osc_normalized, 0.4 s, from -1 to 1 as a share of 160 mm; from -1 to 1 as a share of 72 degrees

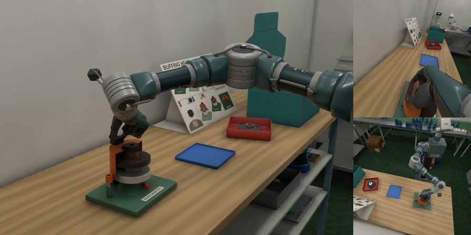R 691 -157 161, 47 -11 -87, -21 -98 1, 15, tips 14 26 124, 15 66 125, 7 45 63, -10 43 55, -22 42 51. Base. Camera 160 743 538, 36 -89 -29, -93 -38 1

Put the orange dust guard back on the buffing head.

[-0.001, 0.003, -0.054, 0.000, 0.000, 0.000, 0.99, 0.000, 0.000, 0.000, 0.000, 0.000, 0.000, 0.000, 0.000, 0.000, 0.000, 0.000, 0.000, 0.000, 0.000, 0.000, 0.000, 0.000, 0.000]
